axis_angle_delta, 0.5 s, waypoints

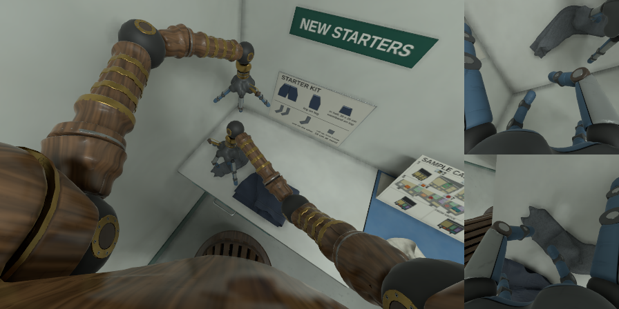R 561 143 864, -15 20 -97, 59 -77 -25, 46, tips 0 -33 178, 145 0 158, -1 32 179, -143 0 161. L 836 90 1074, 0 0 -100, -100 -6 0, 46, tips 0 32 179, 146 0 157, 0 -33 179, -146 0 158. Base. Head 10 58. Camera 107 13 1735, 52 9 -85, 18 -98 0

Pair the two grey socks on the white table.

right position: -1.6 1.8 -2.5; rotation: -0.79 -0.61 -0.01 12.7; gripper: 4.4; thumb: 0.0 0.2 0.0; index: 0.1 0.0 -0.1; middle: 0.1 -0.1 0.0; ring: -0.4 0.0 -0.3
left position: 0.0 0.0 0.0; gripper: 4.6; thumb: 0.0 0.0 0.0; index: 0.0 0.0 0.0; middle: 0.0 0.0 0.0; ring: 0.0 0.0 0.0
base: 0.0 0.0 0.0
head: -0.2 0.0
